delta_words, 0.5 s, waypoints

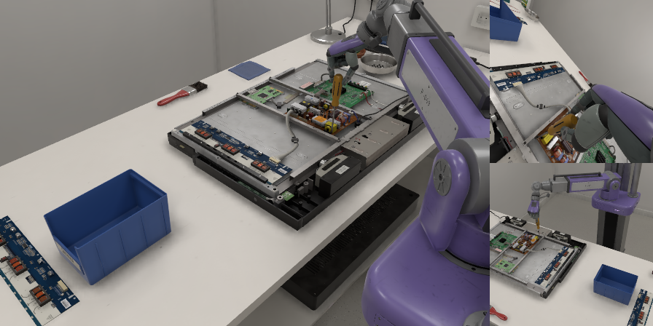R 246 547 1120, 0 100 1, -90 0 44, 2, tips 15 30 121, 16 62 122, 7 32 70, -8 29 64, -17 31 57. Camera 1596, -1 59 80, 100 2 0

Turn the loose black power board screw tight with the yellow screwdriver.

R near 2 tipaway 0 close 2t504532484i506469488m500500501r500500499l501500501
